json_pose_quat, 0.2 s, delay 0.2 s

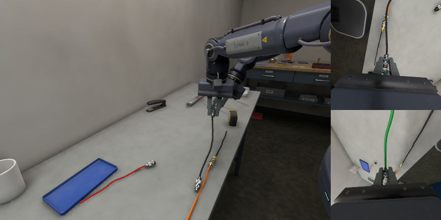R 553 -8 1009, 30 55 -78, -84 -23 -49, 14. L 545 39 1012, 3 -13 -99, 97 24 0, 17. Camera 380 627 1275, 49 -78 -40, -85 -53 -2
{"right": {"position": [0.553, -0.008, 1.009], "rotation": [0.331, -0.783, 0.525, 0.030], "gripper": 0.014}, "left": {"position": [0.545, 0.039, 1.012], "rotation": [0.053, 0.614, 0.787, -0.043], "gripper": 0.017}}

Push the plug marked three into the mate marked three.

{"right": {"position": [0.551, -0.002, 1.008], "rotation": [0.340, -0.783, 0.520, 0.027], "gripper": 0.000}, "left": {"position": [0.545, 0.038, 1.013], "rotation": [0.055, 0.614, 0.786, -0.044], "gripper": 0.000}}
